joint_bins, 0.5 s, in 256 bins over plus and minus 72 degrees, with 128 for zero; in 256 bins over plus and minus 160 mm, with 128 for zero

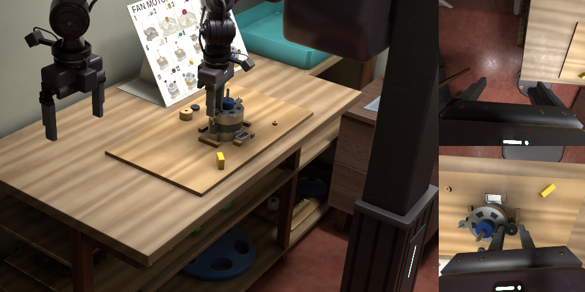R joints 63 33 -99 85 -64 -20 -49, 438 -147 108, 0 0 -100, -14 99 0, 31. L joints -38 127 8 115 -46 12 136, 401 370 294, 0 0 -100, 0 -100 0, 110. Torso joints 893. Base. Camera -479 1218 953, 47 -72 -50, -82 -57 6

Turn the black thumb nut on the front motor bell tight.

128 128 128 128 128 128 127 1 128 128 128 128 128 128 128 255 128 128 128 128
